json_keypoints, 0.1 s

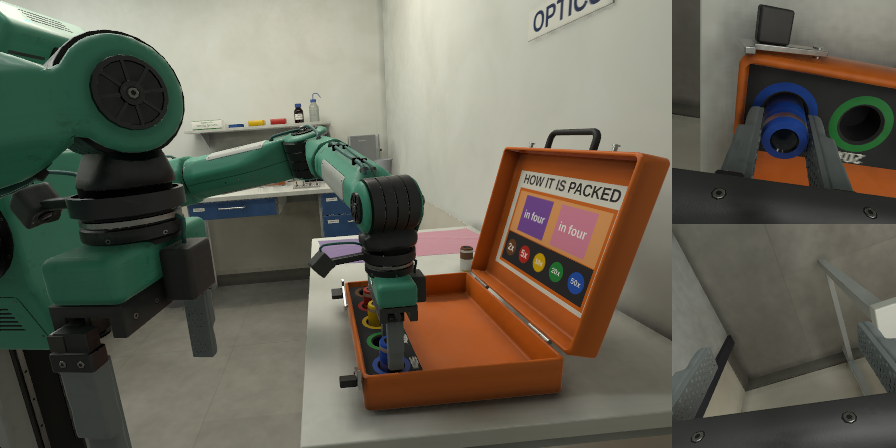R 451 -342 185, 0 0 -100, 0 100 0, 110. L 624 -105 65, 0 0 -100, -16 99 0, 31. Base. Camera 622 -571 360, -13 96 -23, 99 12 -7
{"right": {"points": [451.4, -341.8, 304.6, 451.1, -406.6, 184.5, 451.2, -276.6, 184.7]}, "left": {"points": [624.1, -105.6, 185.1, 620.1, -80.0, 65.1, 628.5, -130.8, 65.0]}, "base": [0.0, 0.0, 0.000]}

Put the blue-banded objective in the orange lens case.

{"right": {"points": [451.0, -341.8, 304.8, 450.9, -406.7, 184.7, 450.9, -276.7, 184.9]}, "left": {"points": [623.3, -105.5, 182.0, 618.1, -72.6, 62.1, 628.9, -138.1, 62.0]}}
